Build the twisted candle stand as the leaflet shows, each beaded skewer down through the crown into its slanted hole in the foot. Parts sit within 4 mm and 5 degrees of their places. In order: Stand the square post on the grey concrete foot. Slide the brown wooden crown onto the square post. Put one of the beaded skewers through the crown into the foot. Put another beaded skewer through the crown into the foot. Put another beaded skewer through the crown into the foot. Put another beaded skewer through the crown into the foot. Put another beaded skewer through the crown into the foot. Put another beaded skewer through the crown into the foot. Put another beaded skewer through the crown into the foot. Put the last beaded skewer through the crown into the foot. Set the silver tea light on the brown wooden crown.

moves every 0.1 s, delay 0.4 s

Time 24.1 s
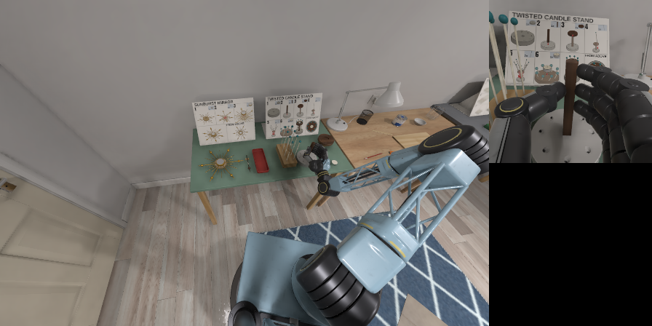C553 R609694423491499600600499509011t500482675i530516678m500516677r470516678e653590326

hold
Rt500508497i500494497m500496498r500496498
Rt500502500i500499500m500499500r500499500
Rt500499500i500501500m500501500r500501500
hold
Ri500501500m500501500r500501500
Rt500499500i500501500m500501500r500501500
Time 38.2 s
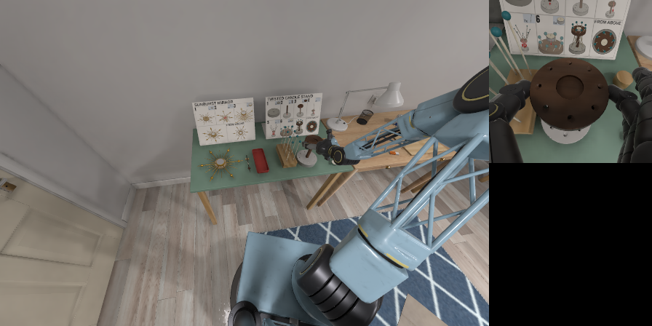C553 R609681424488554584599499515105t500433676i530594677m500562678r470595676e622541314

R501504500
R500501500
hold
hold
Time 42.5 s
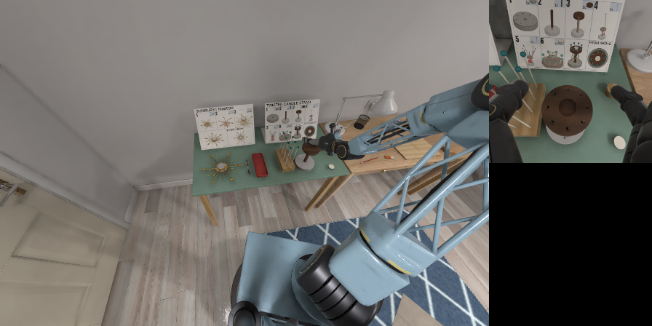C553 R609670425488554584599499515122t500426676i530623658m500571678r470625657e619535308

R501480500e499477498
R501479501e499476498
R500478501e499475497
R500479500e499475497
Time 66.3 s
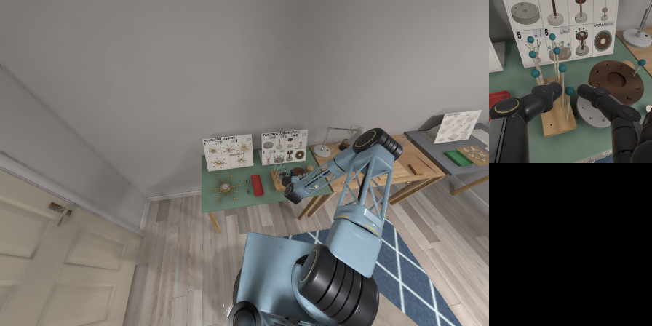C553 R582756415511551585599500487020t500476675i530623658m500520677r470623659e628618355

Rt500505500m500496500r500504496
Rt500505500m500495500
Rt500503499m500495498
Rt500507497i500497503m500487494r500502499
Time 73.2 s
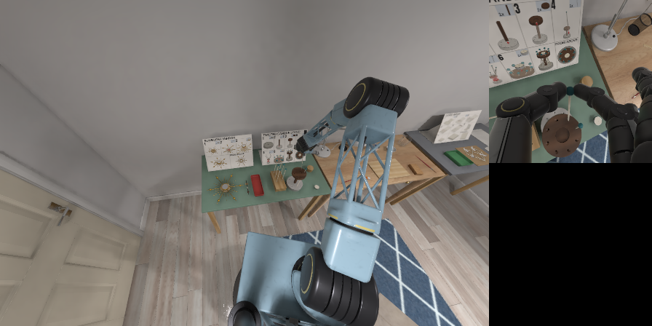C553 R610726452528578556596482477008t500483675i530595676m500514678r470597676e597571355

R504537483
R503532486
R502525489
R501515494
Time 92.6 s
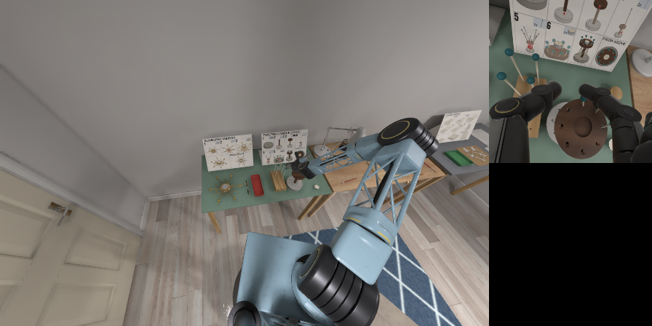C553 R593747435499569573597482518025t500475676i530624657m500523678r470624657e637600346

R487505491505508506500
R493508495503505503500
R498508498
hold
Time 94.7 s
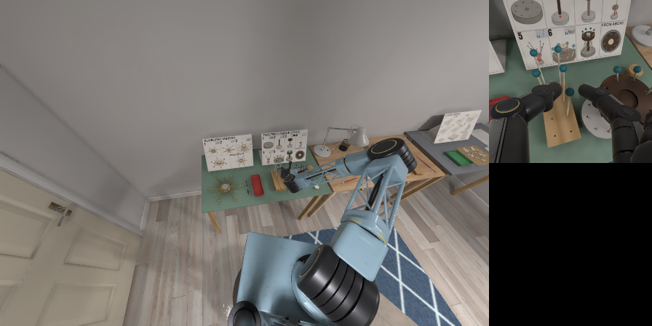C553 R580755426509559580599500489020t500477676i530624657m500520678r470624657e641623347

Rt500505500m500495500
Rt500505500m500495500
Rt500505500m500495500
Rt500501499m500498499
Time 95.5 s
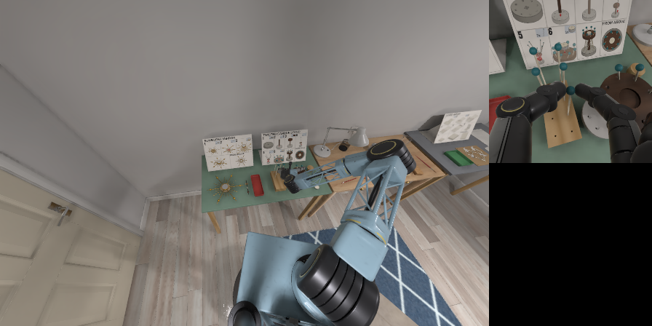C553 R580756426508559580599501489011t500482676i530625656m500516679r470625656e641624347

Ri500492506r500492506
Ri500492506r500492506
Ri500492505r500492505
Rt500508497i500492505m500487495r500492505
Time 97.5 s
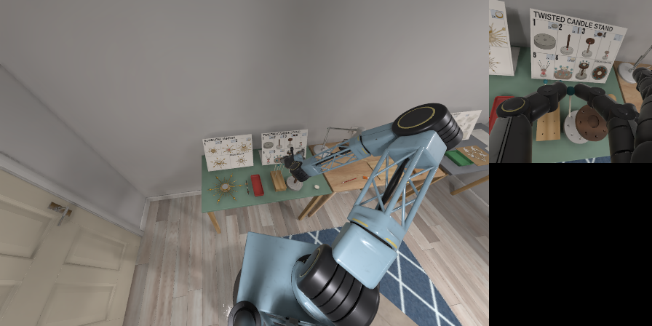C553 R578716426503557582597479510008t500483675i530595676m500514677r470595676e634581340

R503508501500495495500
R504509501
R504507501t500510496m500484493
Rt500506498i500499500m500490496
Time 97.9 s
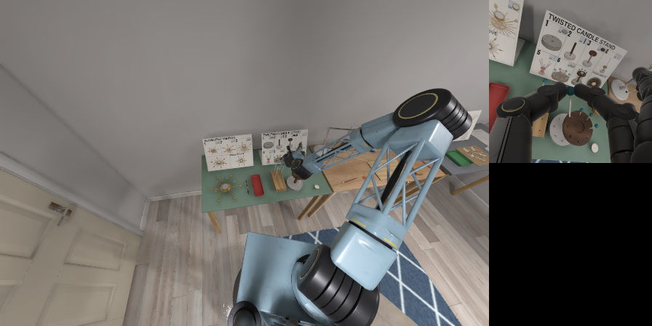C553 R575711425499557582588462528008t500483675i530595676m500514677r470595676e626572341

R501502500t500505498m500492497
hold
hold
R502503501499500501500i500501500
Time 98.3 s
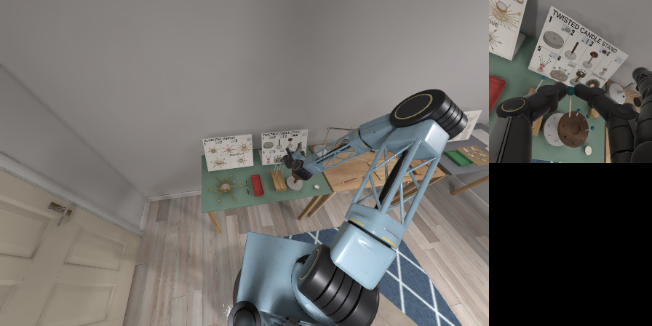C553 R576714425498557582586459530008t500483675i530595676m500514677r470594676e627574341

R502505502499500502500
R503506503
R503507503500500502500
R503506502
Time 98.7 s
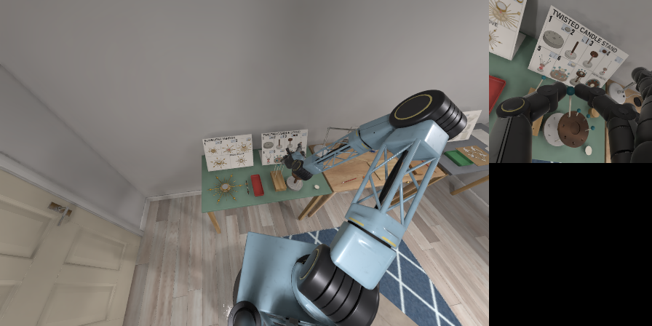C553 R576714425498557582586459530009t500483676i530593676m500515678r470594676e627574341

R502504501
hold
hold
R502503500
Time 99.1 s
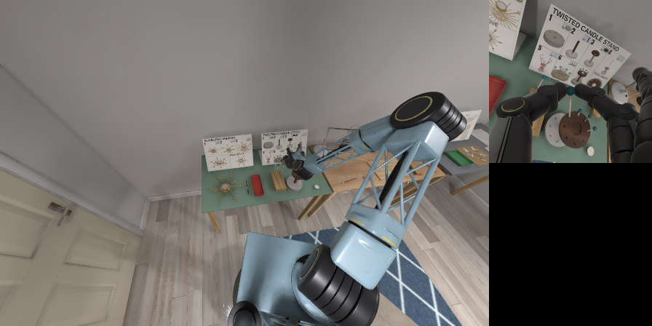C553 R577716426497557582587462530009t500483676i530595676m500515678r470594676e629577341

R503505500
R504507500
R504507501
R505509501
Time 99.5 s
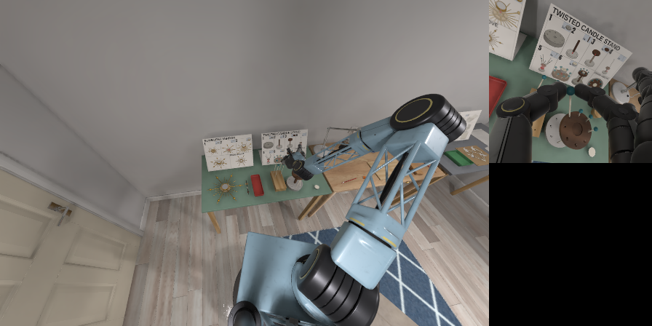C553 R577716426496557582587462531009t500483676i530595676m500515678r470594676e630577341

R506511501
R509519501
R513526503
R516533503
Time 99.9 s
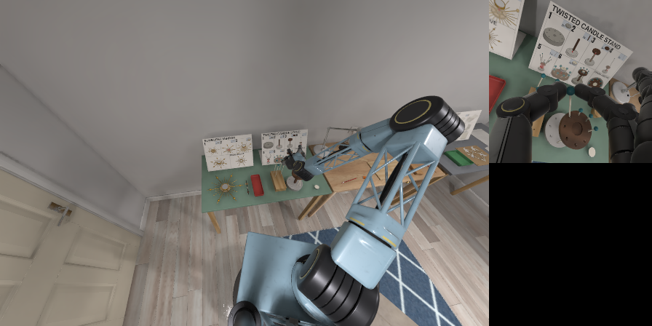C553 R578718427496557582587462531009t500483676i530595676m500515678r470594676e630579341

R516536503
R517537502
R516537503
R516537503t500506498m500490497
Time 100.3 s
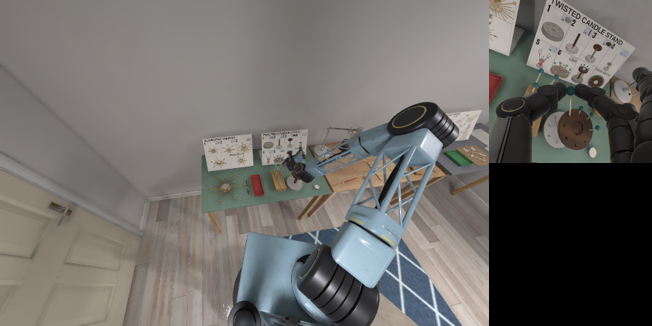C553 R581725427496557582587462531009t500483676i530595676m500515678r470594676e633585343

R516537502t500507497m500489496
R514532502t500508497m500487495e513526496
R511525501t500509496m500485494e510520496
R507514501t500510496m500484493e506509497
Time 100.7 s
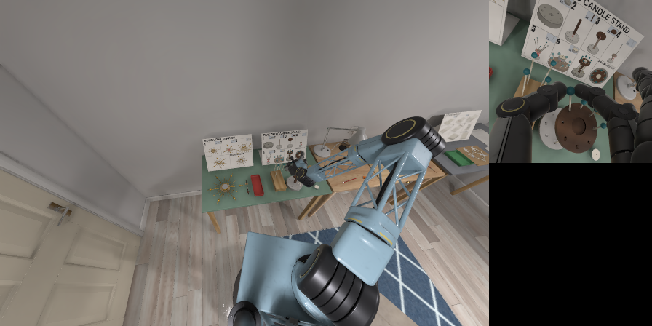C553 R588739429496557582587462531009t500483676i530595676m500515678r470594676e638599344

Rt500506498i500499500m500491497
Rt500505498m500492497
hold
Ri500501500
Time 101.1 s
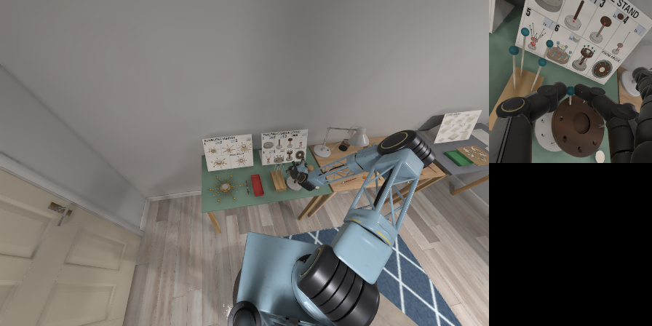C553 R593752430496557582587462531008t500483675i530595676m500514678r470594676e642611344

R501502500
R501504500
R502506501
R503507501
R503507501
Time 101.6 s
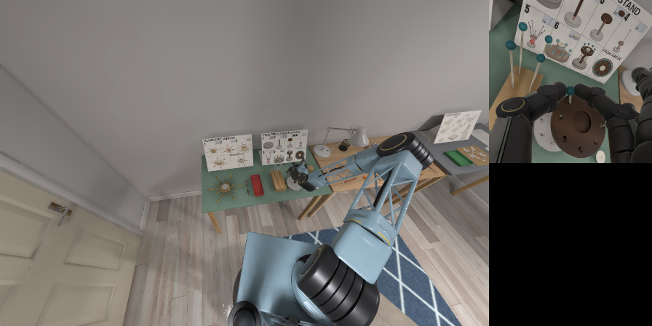C553 R594753430496557582587462531009t500483675i530594676m500515678r470594676e643613343

R503507500
R503507500
R503507500
R503507501
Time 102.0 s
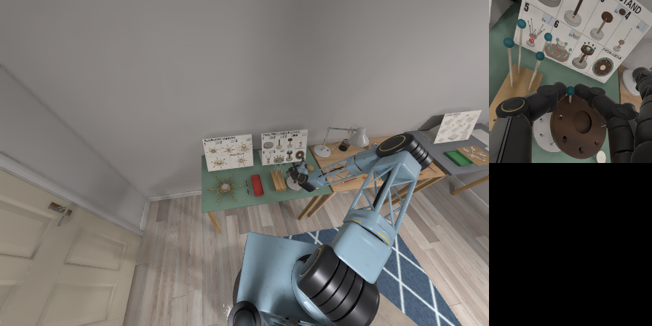C553 R594755430496557582587462531009t500483675i530595676m500515678r470594676e643614344

R503507501
R503505501
R502503500
hold
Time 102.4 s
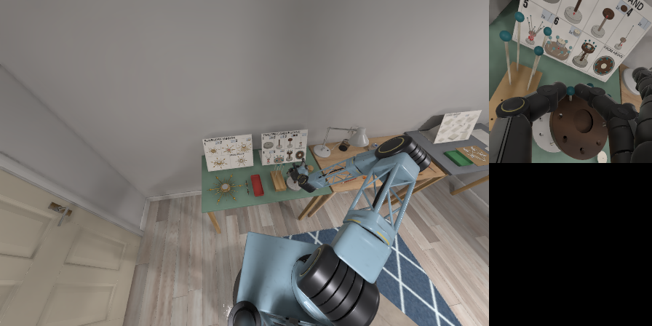C553 R595757430496557582587462531009t500483675i530595676m500515678r470594676e644616343

hold
hold
Rt500503499m500495498
Rt500499500m500499500
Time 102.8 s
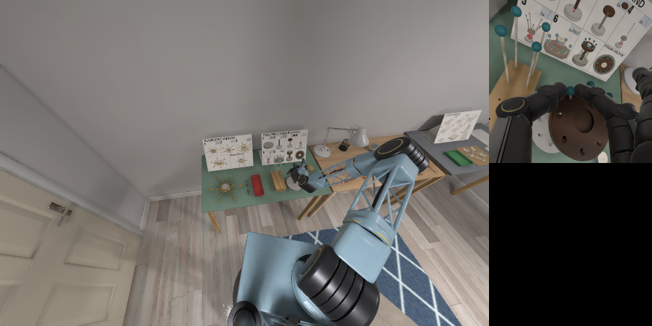C553 R596759430496557582587462531010t500482676i530595676m500515678r470594676e644618343

Rm500501500
Rt500499500
Rt500499500m500501500
Rt500499500m500501500
Rt500496500m500504500
hold
Ri500512494r500513494
Ri500519489m500502500r500520489
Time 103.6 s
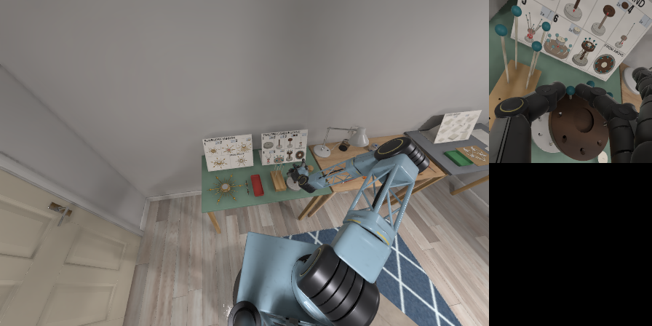C553 R596759430496557582587462531013t500481676i530595676m500517678r470594676e644618343

Ri500519489r500519489
Ri500516489r500514490
Ri500512491r500511491
Ri500508493r500505496
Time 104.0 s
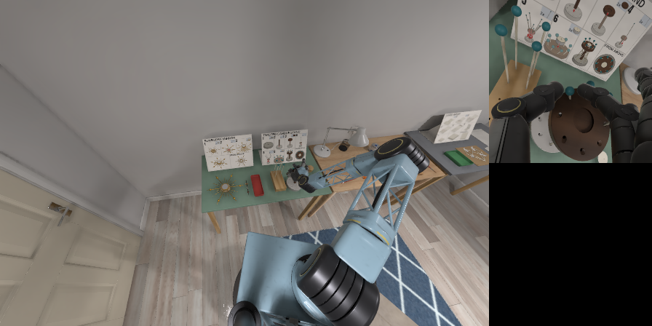C553 R596759430496557582587462531019t500478676i530601673m500520678r470602673e644618343

Rr500505496
R500501500r500505496
R499498500i500504496r500504496
R497494500
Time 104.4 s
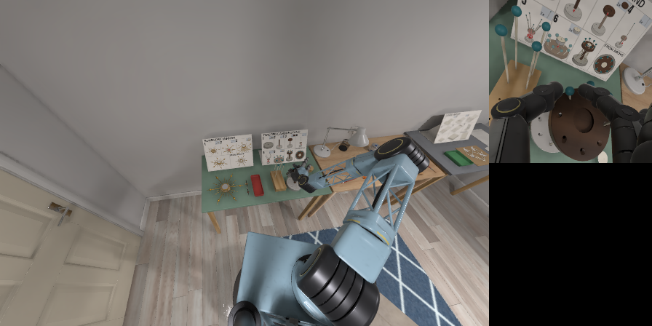C553 R596759430496557582587462531021t500477676i530623659m500521678r470619662e644618343

R494487499500500501500
R490483499500501502500t500498500i500503497m500501500
R486481500500504503500i500503497m500502500
R481483502500507505500t500498500
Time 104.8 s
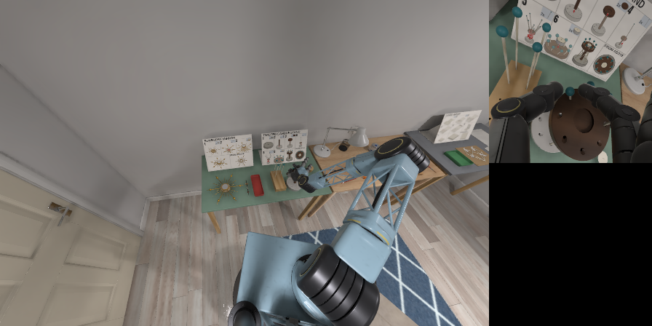C553 R595758430496557582587462531021t500477676i530621660m500521678r470624658e644617343

R477487504500511508500i500503497
R477491506500513510500
R476494506501514511500
R475494506501515511500i500503497
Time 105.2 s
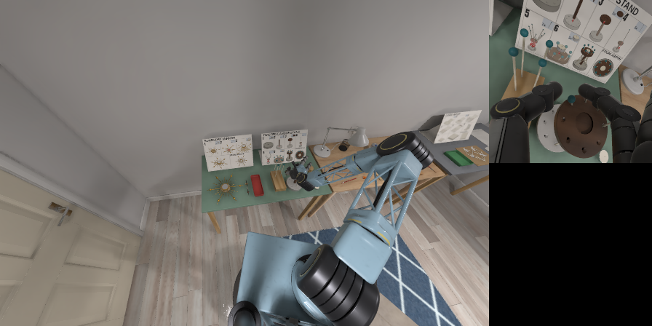C553 R591751430497557582589465527023t500476676i530620661m500522678r470625657e642612344

R474495506501515511500
R474495506501515511500i500503497
R477496506501515510500i500507494
R478497505500514510500i500507494
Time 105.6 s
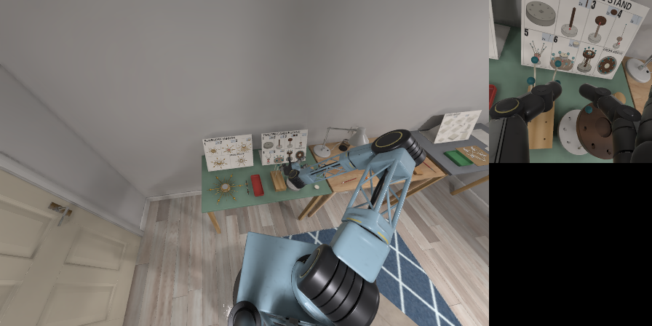C553 R582747432504557582597478510025t500475676i530619662m500523678r470625657e639612347

R482501505500511508500i500507493
R487505504501507505500i500503497
R493508502501504503500
R497507500
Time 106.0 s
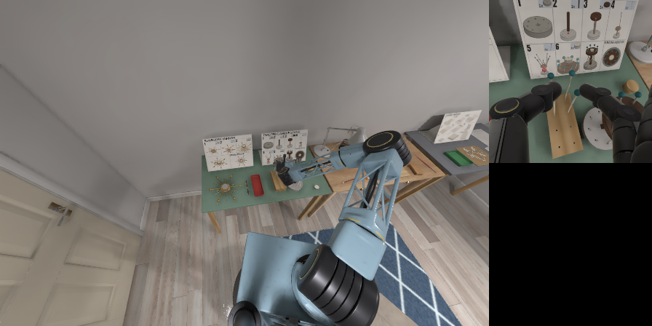C553 R570744434514559580599495487025t500475676i530622659m500523678r470625657e634618352

R500504500
hold
hold
hold
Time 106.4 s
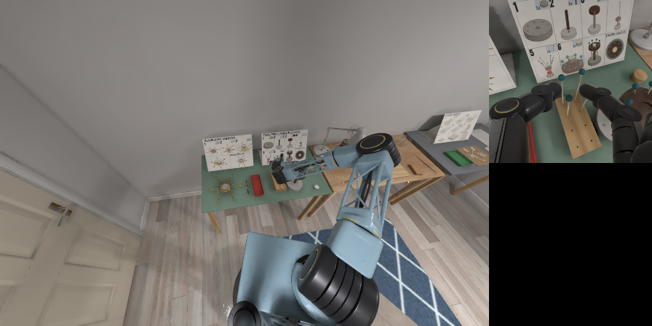C553 R567746435516559579598500480025t500475676i530625656m500523678r470625657e632623353

R501504501
R501508501
R501513502
R501517502
R501517501
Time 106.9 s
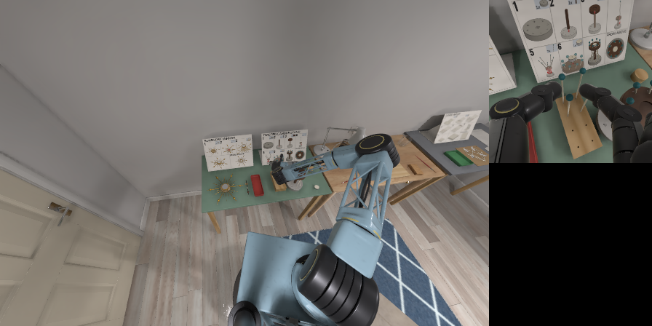C553 R567747435516559579598500480025t500475676i530625656m500523678r470625657e632624354

R501516500500501500500t500502500m500498500
R501512500t500502499i500499501m500495498r500499501
R501508500t500501500m500498500r500500501
hold
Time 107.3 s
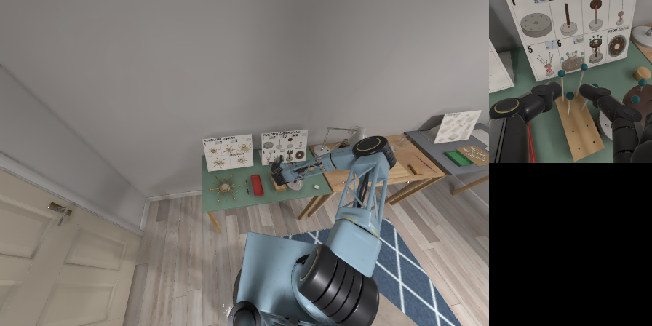C553 R567752435516559579598500480025t500475676i530625656m500523678r470625657e631628354

hold
R500501500t500501500m500499500
Rt500504500m500495500
Rt500504500m500495500r500501499
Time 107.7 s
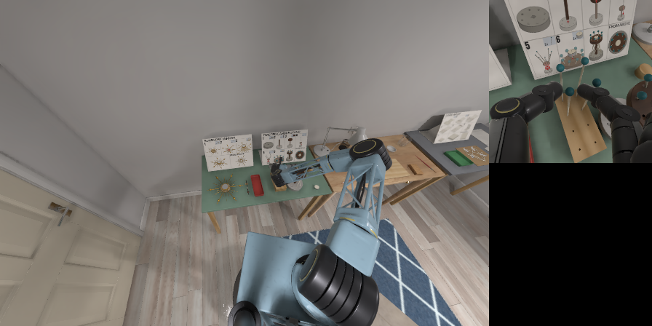C553 R567756435517559579598500479021t500476676i530624657m500521678r470625657e630631355

Rt500504500m500495500
Rt500504500m500495500
Rt500504500m500495500
Rt500502499m500496498
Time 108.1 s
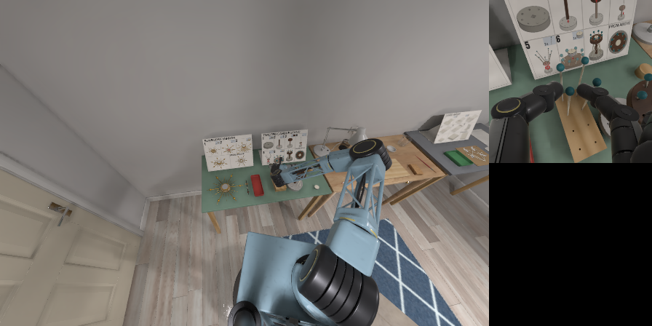C553 R567756435517559579598500479017t500478676i530624657m500518678r470623658e630631355

Rt500506498i500496504m500489495r500499501
Rt500511495i500493506m500482491r500495504
Rt500513495i500493506m500481491r500491507
Ri500492506m500481492r500492507
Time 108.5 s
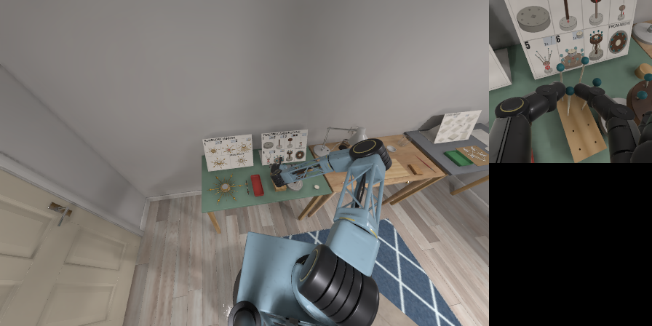C553 R567756435517559579598500479010t500481676i530624657m500515679r470623659e630631355

Ri500492506r500492506
Ri500492506r500492505
Ri500492505r500495503
Ri500493504
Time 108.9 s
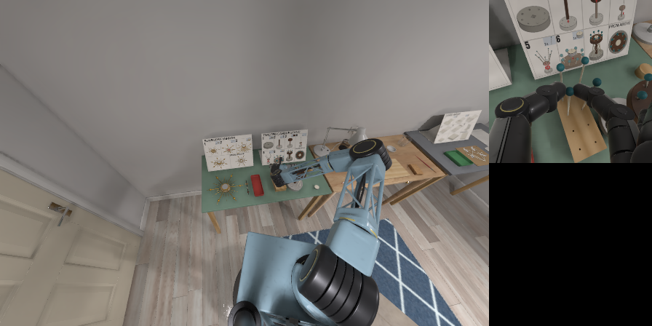C553 R567756435517559579598500479008t500482675i530618663m500513677r470616664e630631355

hold
R501499500i500494503r500505497
R501493500i500494503
R501484500i500494503
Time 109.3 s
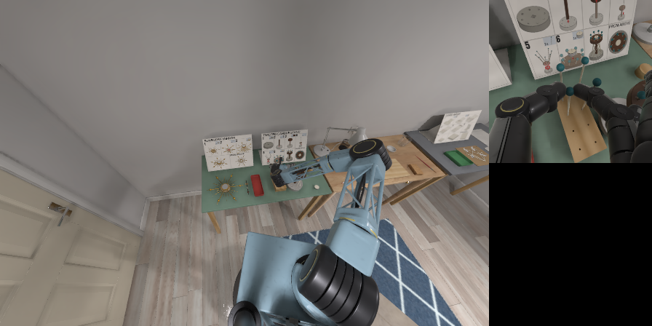C553 R567756435517559579598500479008t500482675i530605671m500513678r470603673e630631355

R501473500i500494503
R502464498
R504458495501500499500e509464490
R506457488504499497500e511464488
R510457480506499496500e511467486
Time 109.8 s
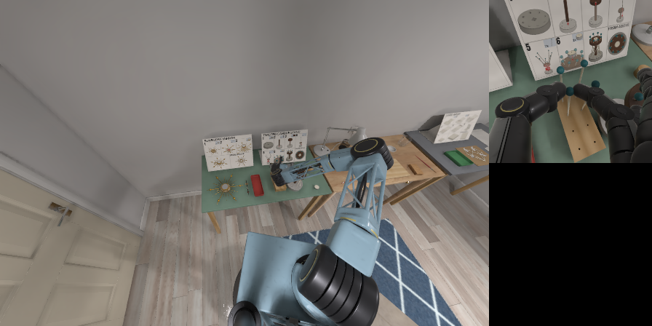C553 R567751435517559579598500479008t500482675i530599675m500513678r470607671e631625354

R514458474508500495500
R516460470510500494500
R517464466512500493500
R518471461513500493500
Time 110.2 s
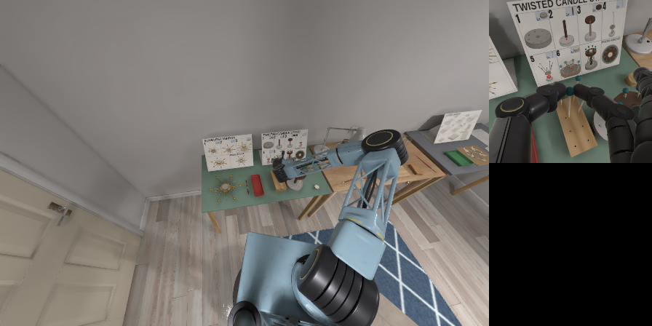C553 R568736433518557580598499479008t500482675i530596676m500513678r470608670e634615351

R519480458513500492500
R520490457513500492500
R517499464512500493500
R514506474510500495500
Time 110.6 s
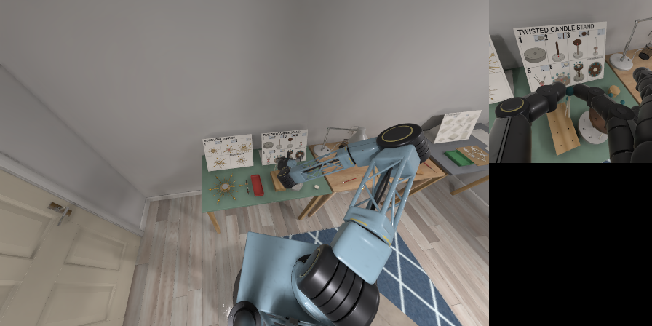C553 R575717420521543588598493480008t500482675i530596676m500513678r470608670e640604344

R510509486507501497500
R506510495
R503508501
hold
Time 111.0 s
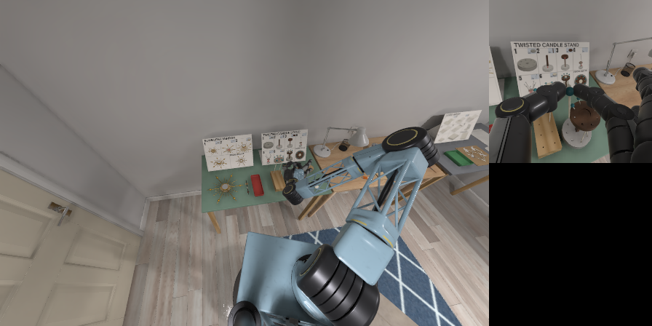C553 R582712405523528593597488479008t500482675i530596676m500513678r470608670e643607343

hold
hold
R501503501
R501505503
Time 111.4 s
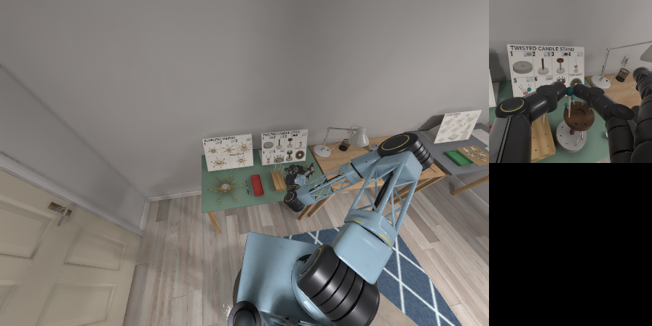C553 R585715402525521595597487478008t500482675i530596676m500513678r470608670e643613343

R501507504
R501508505
R502508504
R502507503
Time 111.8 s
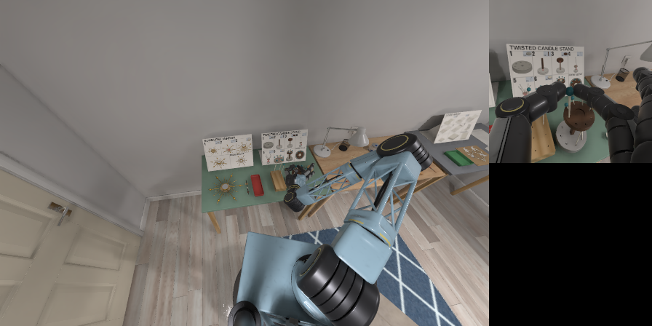C553 R585716403525521595597487478008t500482675i530596676m500513678r470608670e643614344

R502507503
R502508503
R503509504
R504511505
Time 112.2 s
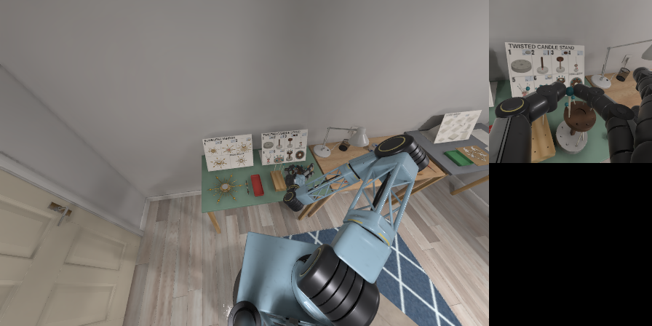C553 R585718404525521595597487478008t500482675i530596676m500513678r470608670e643616344

R506519508
R508528510
R510534512
R510535513
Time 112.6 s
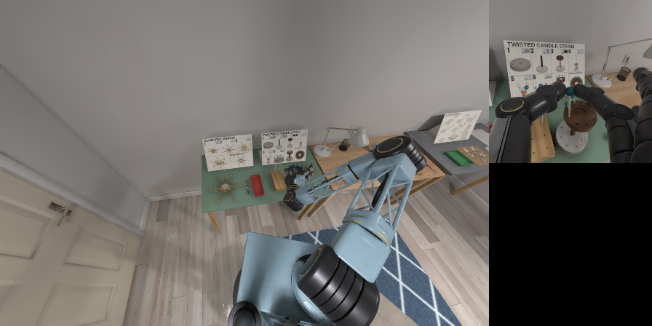C553 R586721406525521595597487478008t500482675i530596676m500513678r470608670e643618344

R511536513500499500500
R510536512
R510536512
R510535512
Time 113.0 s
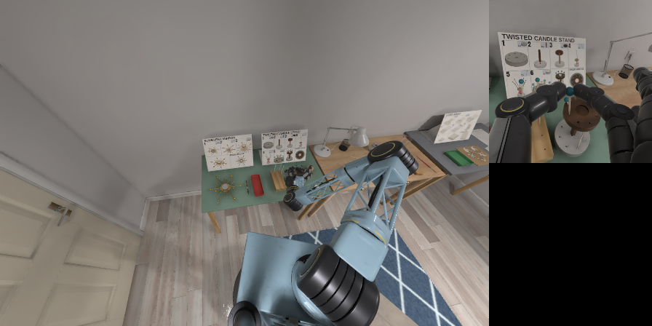C553 R589732410525521595597487478008t500482675i530596676m500513678r470608670e642625345

R508531511
R506524509
R504514505
hold
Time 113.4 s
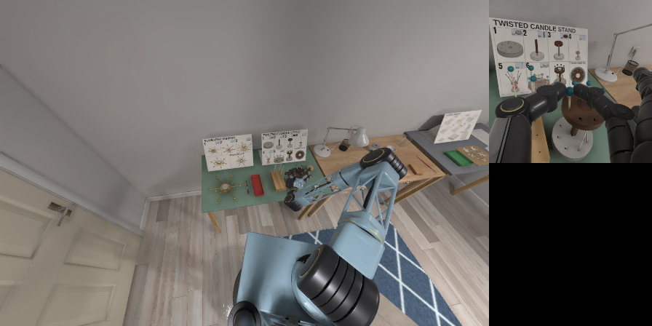C553 R593748416524521595597487478008t500482675i530596676m500513678r470608670e641638346

hold
hold
hold
R501502500
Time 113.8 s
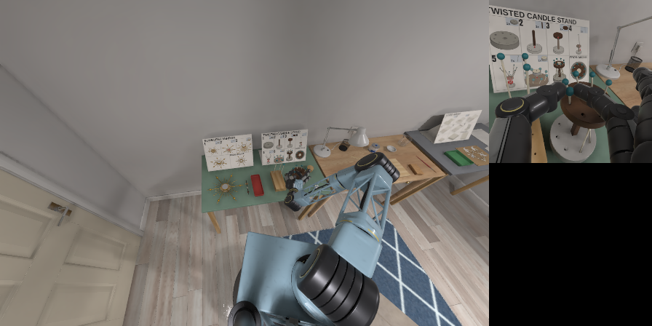C553 R594754418524521595597487478008t500482675i530596676m500513678r470608670e640642347

R501504501
R502506502
R502506502
R502506502
R501506502
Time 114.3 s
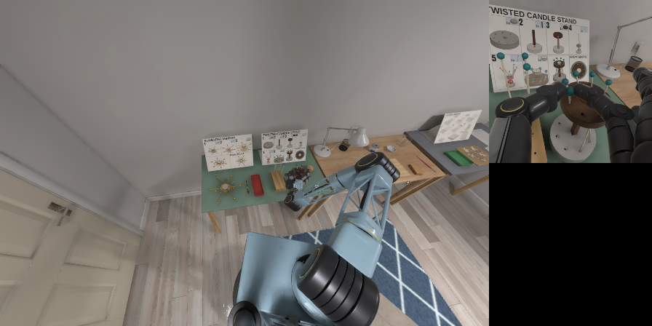C553 R594754418524521595597487478008t500482675i530596676m500513678r470608670e640642347

R502507502
R502507502
R502507502
R501506502
